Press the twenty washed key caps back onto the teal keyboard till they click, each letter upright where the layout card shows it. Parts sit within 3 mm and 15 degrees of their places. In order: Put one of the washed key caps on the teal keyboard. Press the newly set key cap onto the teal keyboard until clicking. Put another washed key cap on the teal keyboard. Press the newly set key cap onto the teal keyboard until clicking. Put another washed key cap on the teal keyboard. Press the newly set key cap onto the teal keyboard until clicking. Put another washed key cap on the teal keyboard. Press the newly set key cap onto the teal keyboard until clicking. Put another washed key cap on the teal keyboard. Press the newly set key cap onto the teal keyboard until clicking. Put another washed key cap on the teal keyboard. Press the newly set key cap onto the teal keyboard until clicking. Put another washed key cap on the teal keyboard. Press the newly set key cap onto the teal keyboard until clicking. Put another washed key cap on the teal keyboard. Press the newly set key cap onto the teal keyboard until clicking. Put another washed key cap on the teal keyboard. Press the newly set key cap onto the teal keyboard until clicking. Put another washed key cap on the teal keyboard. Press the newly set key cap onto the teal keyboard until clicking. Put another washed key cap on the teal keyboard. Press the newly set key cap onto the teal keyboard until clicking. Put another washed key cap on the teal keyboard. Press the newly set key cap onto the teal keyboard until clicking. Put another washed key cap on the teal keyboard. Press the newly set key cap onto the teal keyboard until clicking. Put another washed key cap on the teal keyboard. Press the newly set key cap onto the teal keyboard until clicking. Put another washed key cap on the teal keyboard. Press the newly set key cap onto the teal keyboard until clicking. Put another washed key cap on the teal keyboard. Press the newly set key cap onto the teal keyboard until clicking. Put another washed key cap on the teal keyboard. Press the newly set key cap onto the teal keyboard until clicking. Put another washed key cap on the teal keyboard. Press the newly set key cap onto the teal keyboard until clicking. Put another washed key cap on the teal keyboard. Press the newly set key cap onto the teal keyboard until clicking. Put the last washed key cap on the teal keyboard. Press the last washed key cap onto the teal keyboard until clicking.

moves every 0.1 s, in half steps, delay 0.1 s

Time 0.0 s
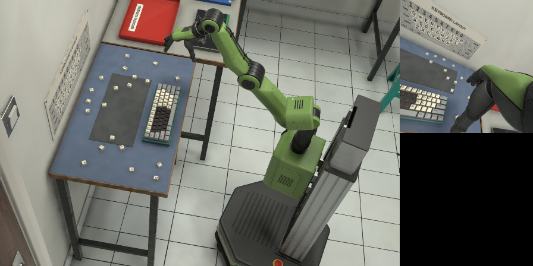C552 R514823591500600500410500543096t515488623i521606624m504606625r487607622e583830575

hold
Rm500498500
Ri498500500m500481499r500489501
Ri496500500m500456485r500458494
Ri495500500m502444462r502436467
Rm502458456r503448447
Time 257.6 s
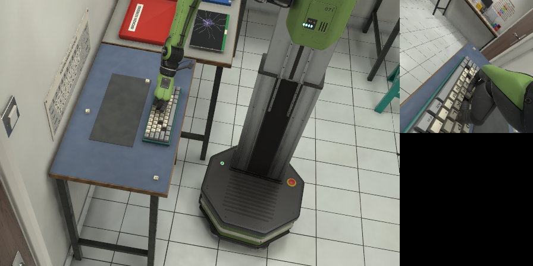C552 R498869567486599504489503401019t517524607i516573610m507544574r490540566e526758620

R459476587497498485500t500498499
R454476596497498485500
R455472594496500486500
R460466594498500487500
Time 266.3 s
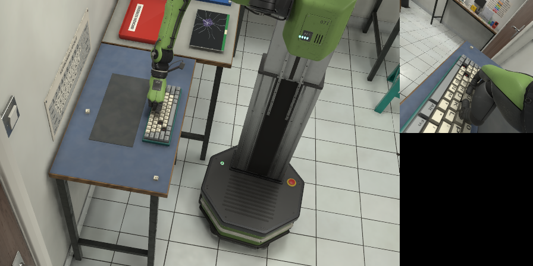C552 R497873564499600500485500401005t518532607i518560608m507545564r490542556e518762617

R500500500i501494498m500500499r500501500
Rt500502499i501497499
Rt500499500i500501500m500500501r500499500
Rt500498500i500502500m500500501r500499500
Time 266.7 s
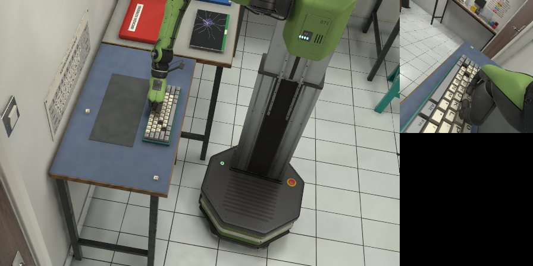C552 R497873564499600500485500401005t518532607i518560608m507545563r490543556e518762617

Rt500496500i499504500
hold
Rt500499500
Ri500502500
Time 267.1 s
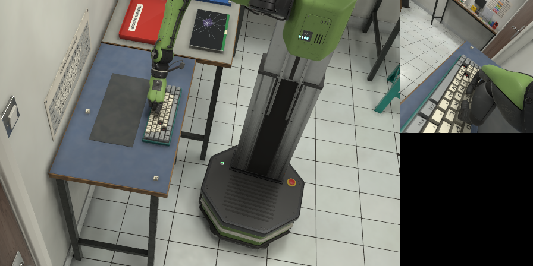C552 R497873564499600500485500401010t518529607i518563608m507545564r490542556e518762617

hold
R500496500i500502500
R500490500501498498500i500501500
R499490513502498496500m500499503r500499503
R499494531501496494500m500499506r500499505
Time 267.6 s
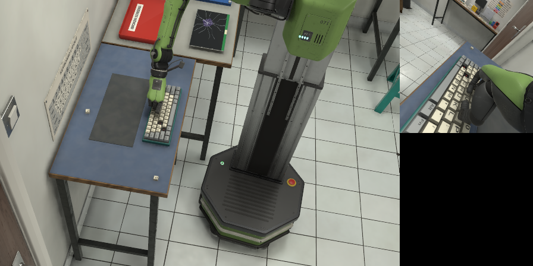C552 R496872564501600501486501401011t518529607i518565608m507544565r490542557e516760617

R501500532m500499507r500498506
R500506516500500500500m499500506r500499506
R501510503m499500504r500500505
R501510498501502503500m500500503
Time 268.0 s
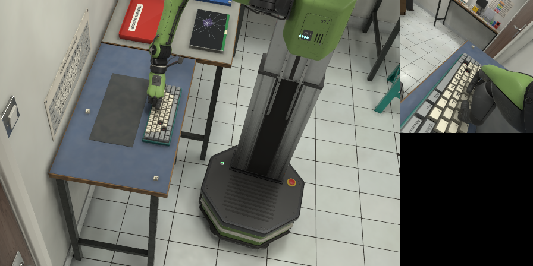C552 R497873569502600501487501401010t518529607i518565608m506544572r490540564e517760618

R501508498501502503500
R502508501500504504500m500500501
R501508503t500501500
Ri499502503
